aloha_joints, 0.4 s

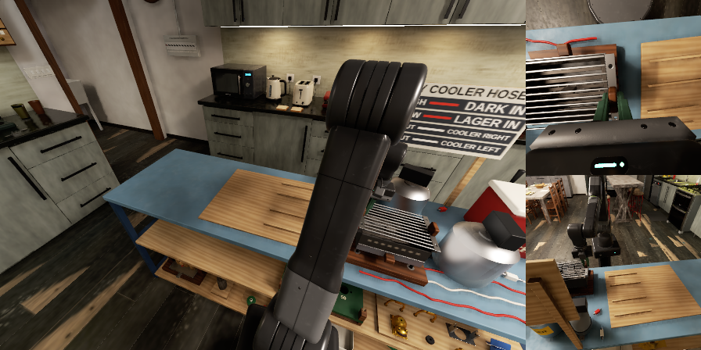R joints 17 30 86 3 65 -12, 492 -193 1007, 0 5 -100, 11 99 5, 14. Torso joints 459. Base. Camera -83 21 1517, 79 20 -58, 25 -97 0
[0.303, 0.525, 1.499, 0.050, 1.136, -0.216, 0.12, 0.459, 0.000, 0.000, 0.000]

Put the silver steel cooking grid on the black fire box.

[0.283, 0.536, 1.529, 0.007, 1.087, -0.178, 0.00, 0.459, 0.000, 0.000, 0.000]
